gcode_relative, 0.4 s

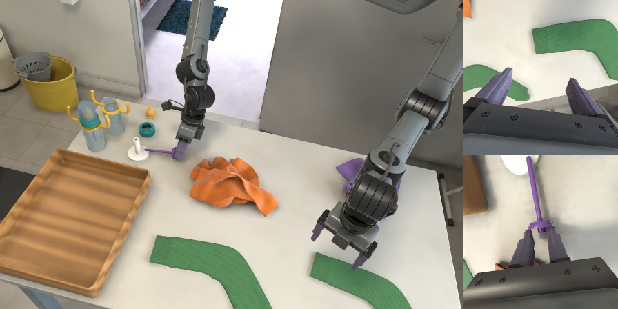R 419 -274 33, 32 -7 -94, -84 -47 -26, 26. L 473 275 184, 0 0 -100, 0 100 0, 94. Base. Camera 957 283 926, -54 -36 -76, -63 77 9

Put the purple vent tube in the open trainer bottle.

T1 G91 G1 X0.3 Y0.0 Z-4.9 A0.0 B0.0 C0.0 S7.9
